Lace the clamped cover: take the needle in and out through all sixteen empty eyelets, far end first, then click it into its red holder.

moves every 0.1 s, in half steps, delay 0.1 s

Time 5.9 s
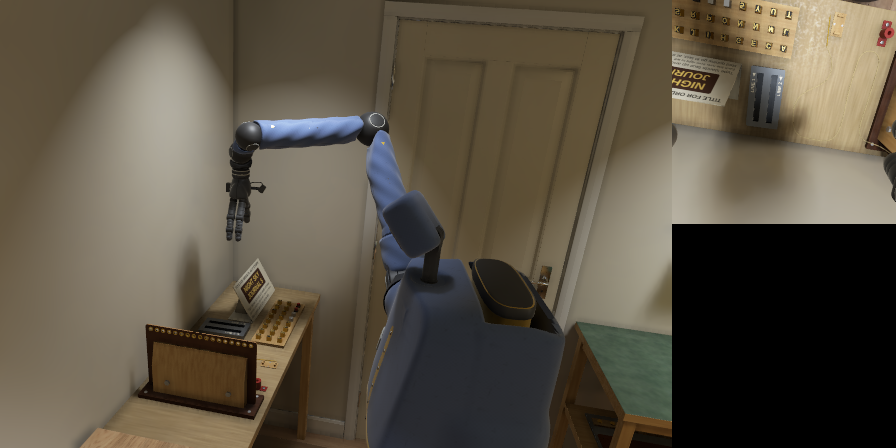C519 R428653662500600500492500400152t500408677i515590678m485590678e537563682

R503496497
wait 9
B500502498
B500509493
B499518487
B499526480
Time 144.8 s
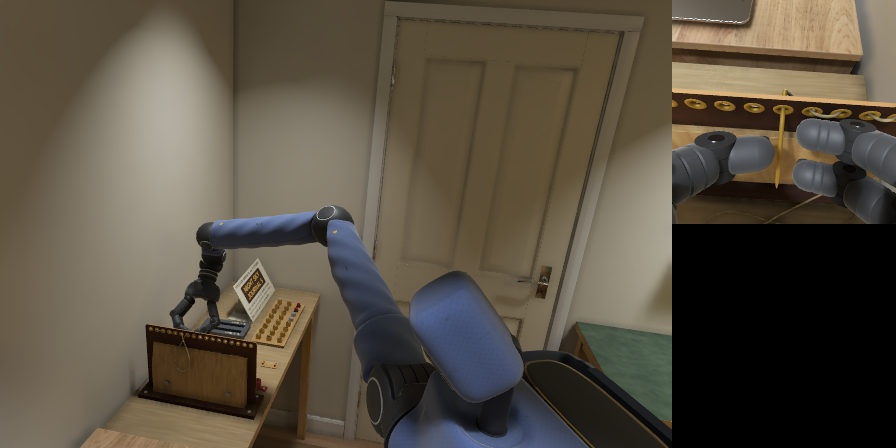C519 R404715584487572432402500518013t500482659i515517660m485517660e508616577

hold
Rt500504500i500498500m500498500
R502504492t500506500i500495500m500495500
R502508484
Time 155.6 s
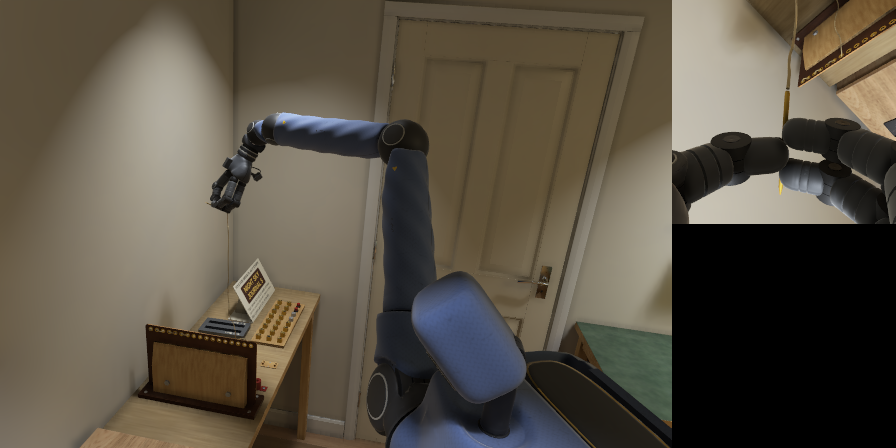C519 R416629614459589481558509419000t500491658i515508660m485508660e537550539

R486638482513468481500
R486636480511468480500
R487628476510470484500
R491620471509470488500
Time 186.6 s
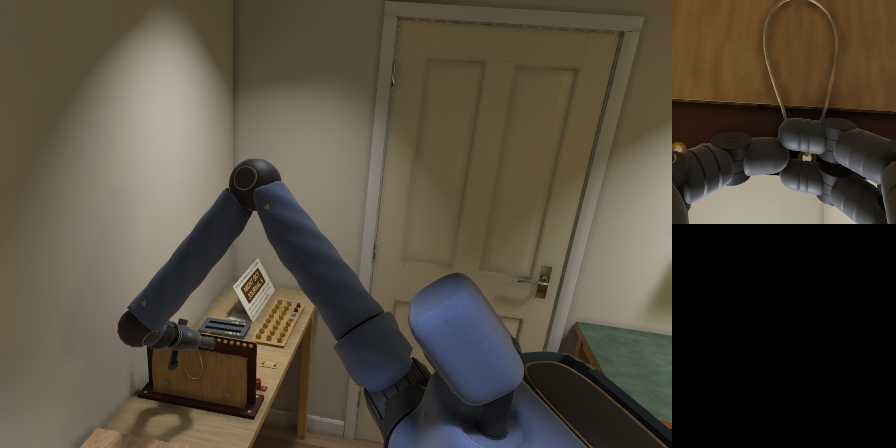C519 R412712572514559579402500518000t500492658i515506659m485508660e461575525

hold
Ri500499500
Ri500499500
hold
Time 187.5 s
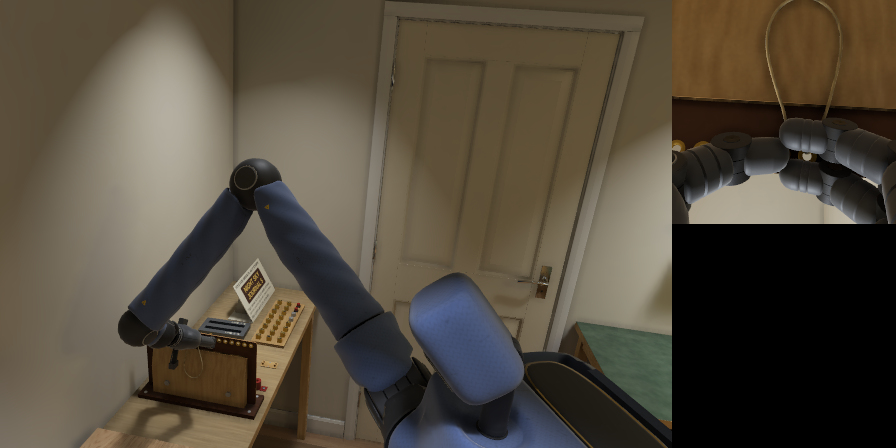C519 R412712572514559580402500518000t500492658i515506659m485508660e462575525

Rt500491501i500510501m500509500
Rt500492500
Rt500496500i500505500
hold
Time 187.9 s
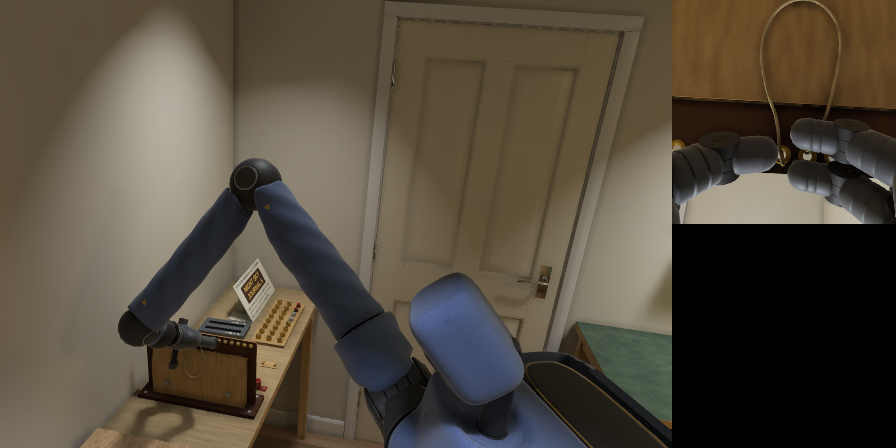C519 R412712572514559580402500518010t500482659i515515660m485516660e462575526

hold
hold
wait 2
R503490497491500502500
R503482495481500503500e549484535
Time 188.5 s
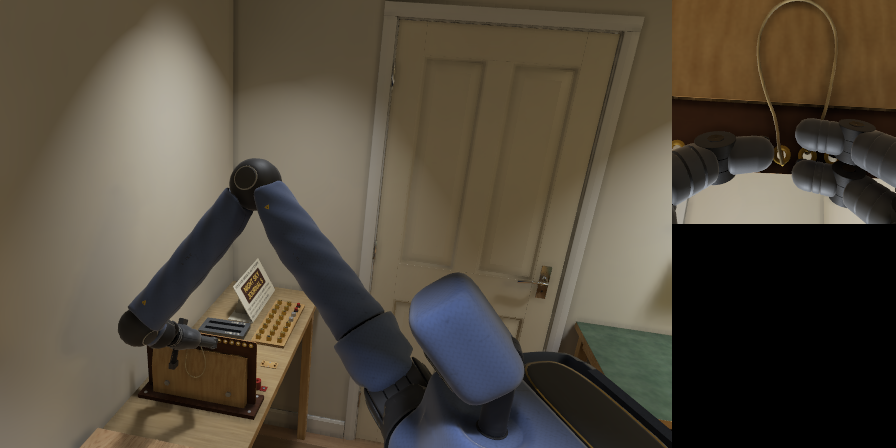C519 R412712572514559579402500518012t500482659i515517660m485517660e462575525

R503472495472500505500e568468533
R504468493466500506500e577462530
R502468492463500507500e588474545
R501472496463500507500e592494560
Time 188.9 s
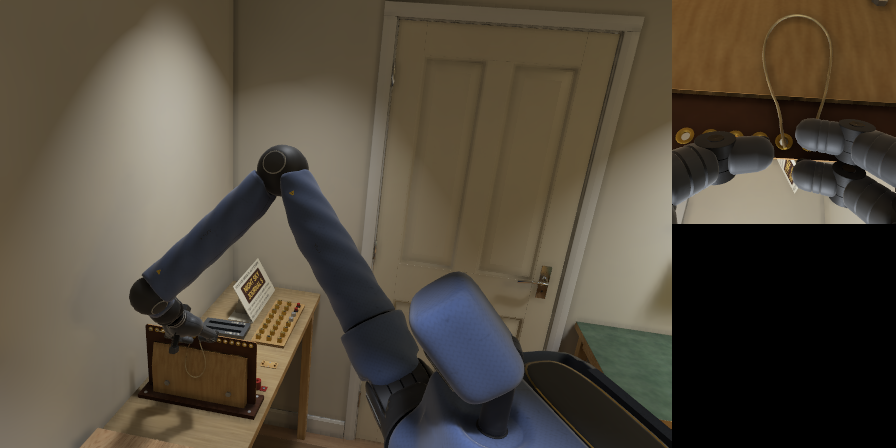C519 R412707571512576564402500518012t500482659i515517660m485517660e476568532

R503480505463500507500
R503486511463500507500
R505488512463500507500
R505490512463500507500
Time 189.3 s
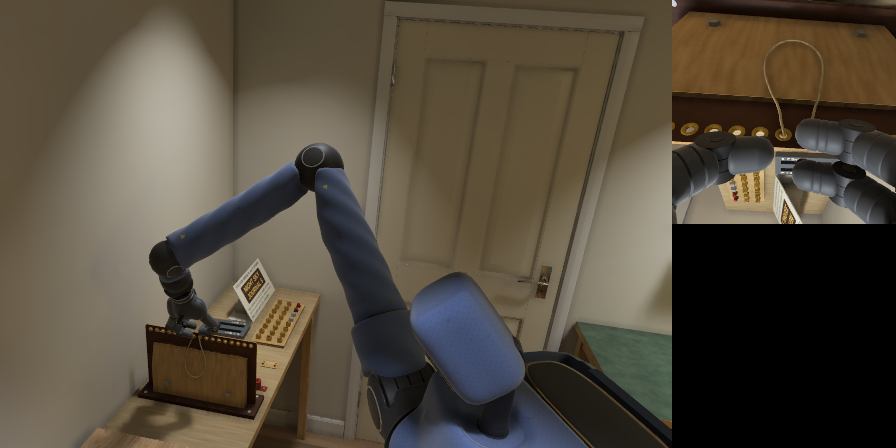C519 R412704572507592538402500518012t500482659i515517660m485517660e501569548

R505490512463500507500
R505490512463500507500
R505490514464500505500
R505492514466500506500
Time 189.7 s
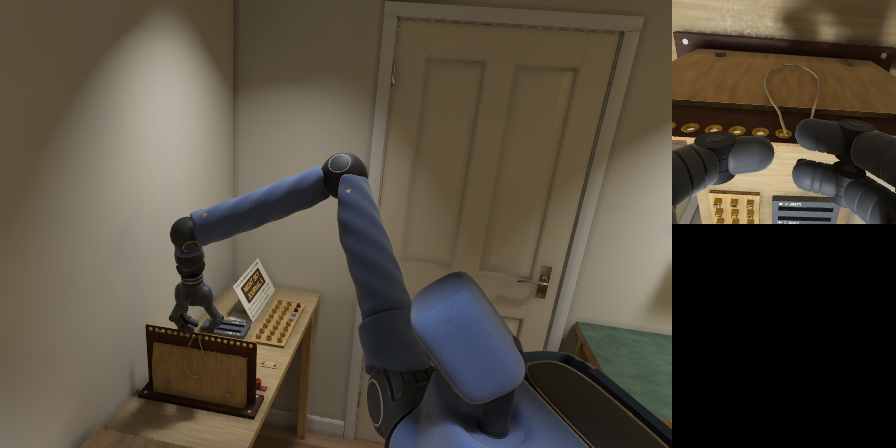C519 R413703574502599511402500518012t500482659i515517660m485517660e514577559

R505496514465500508500e532544537
R506498516463500507500e526546535
R506500516463500507500e518550535
R506500516463500507500
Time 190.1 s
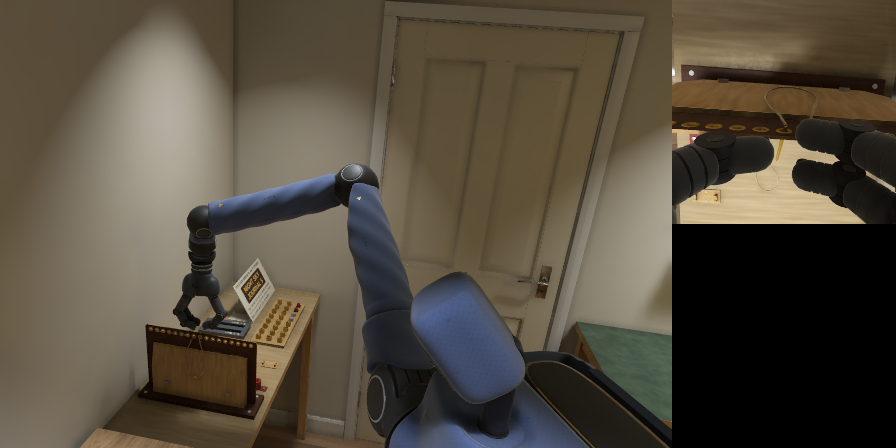C519 R413703577497599484402500518012t500482659i515517660m485517660e522585566

R506502516463500507500
R506504516463500507500
R505510514464500505500
R503518511466500506500
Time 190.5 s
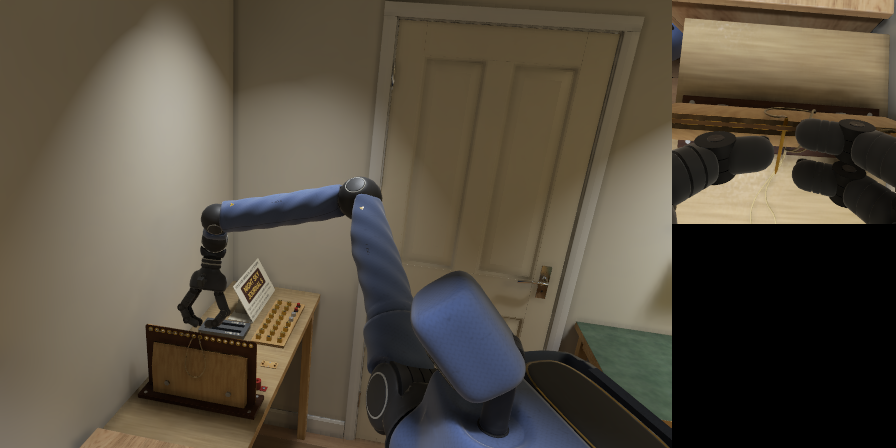C519 R414705580492590458402500518012t500482659i515517660m485517660e524595572

R502532509465502508500
R502542507463500507500
R503542505468500506500
R501534502476500504500
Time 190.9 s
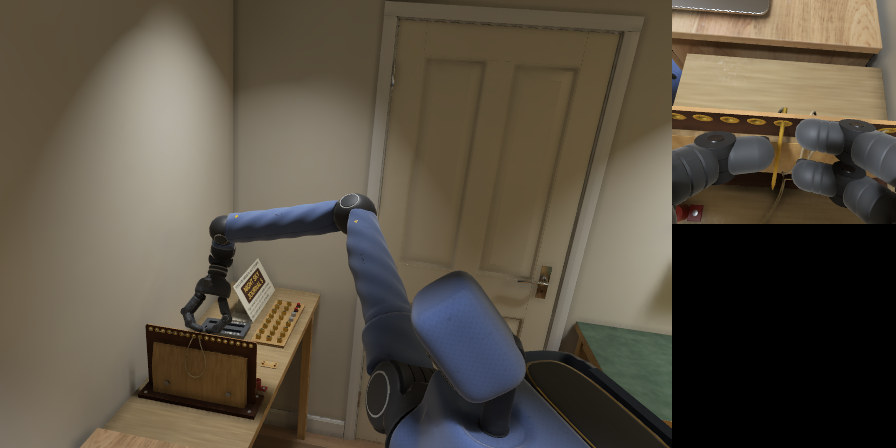C519 R413713582488576436402500518012t500482659i515517660m485517660e521610577

R502516499487500503500
hold
hold
hold
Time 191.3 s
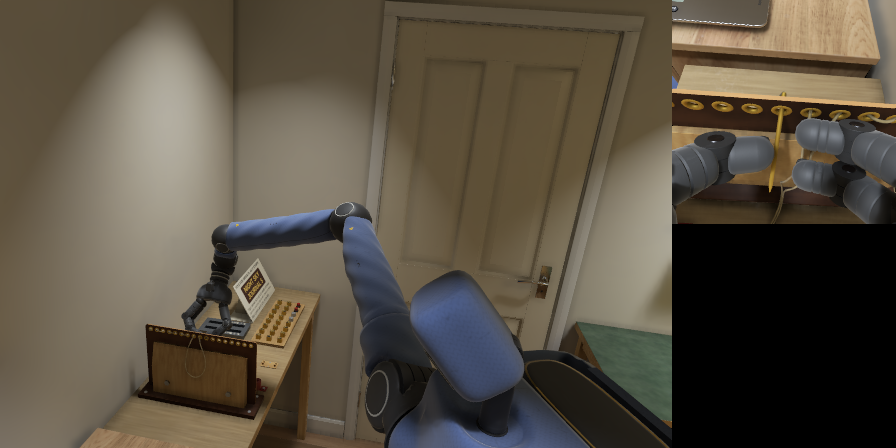C519 R413715582487572432402499518012t500482659i515517660m485517660e520613578

hold
hold
R503500497
hold
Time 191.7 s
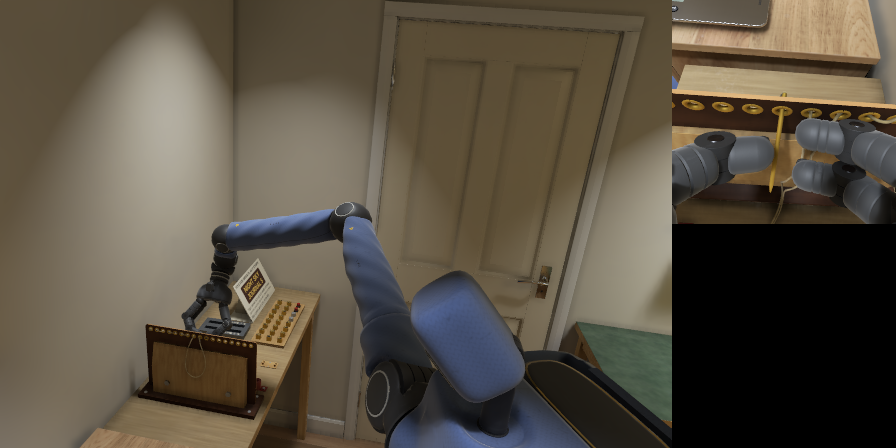C519 R413715582487572432402500518012t500482659i515517660m485517660e520613578

hold
hold
hold
R506500493t500506500i500495500m500495500
R509502488
